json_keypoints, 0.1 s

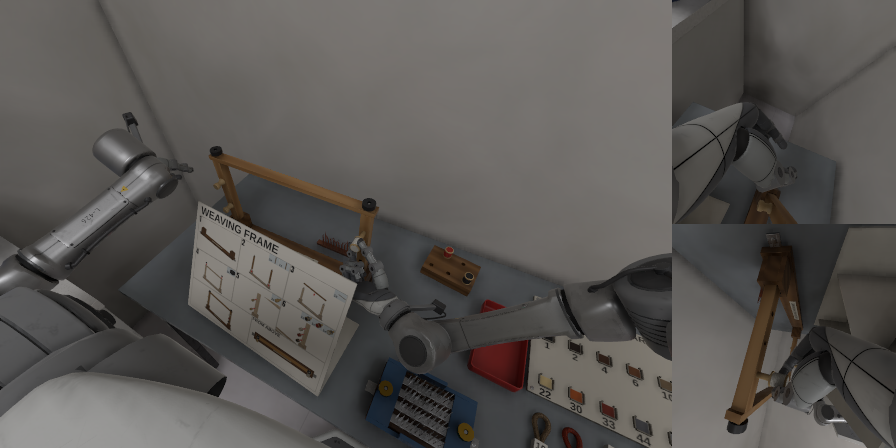R 493 180 222, 58 62 52, 0 64 -77, 8, tips 16 33 134, 17 66 136, 7 48 70, -11 46 63. L 496 698 233, 82 -4 -57, 36 -73 57, 18, tips 15 -27 134, 16 -75 135, 6 -46 79, -11 -44 71. Base. Head 27 48. Camera 124 40 736, 59 31 -75, 46 -89 0
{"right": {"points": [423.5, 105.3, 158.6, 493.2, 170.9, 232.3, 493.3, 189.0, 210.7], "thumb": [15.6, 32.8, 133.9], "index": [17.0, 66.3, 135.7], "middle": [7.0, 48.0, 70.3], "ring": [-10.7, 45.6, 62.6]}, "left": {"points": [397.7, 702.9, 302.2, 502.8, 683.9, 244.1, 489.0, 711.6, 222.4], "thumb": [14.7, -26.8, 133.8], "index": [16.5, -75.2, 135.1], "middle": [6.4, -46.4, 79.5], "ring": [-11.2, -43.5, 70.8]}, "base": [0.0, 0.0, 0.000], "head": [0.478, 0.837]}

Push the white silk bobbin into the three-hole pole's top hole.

{"right": {"points": [426.8, 105.6, 158.7, 496.6, 173.9, 229.2, 496.6, 186.7, 213.9], "thumb": [15.8, 37.7, 132.7], "index": [17.7, 60.9, 134.4], "middle": [6.9, 48.2, 69.7], "ring": [-10.7, 45.6, 62.7]}, "left": {"points": [397.6, 702.9, 302.2, 502.7, 683.8, 244.2, 488.8, 711.7, 222.3], "thumb": [15.2, -26.8, 133.9], "index": [16.0, -74.4, 134.9], "middle": [6.3, -46.5, 79.3], "ring": [-11.2, -43.7, 70.8]}, "head": [0.476, 0.837]}
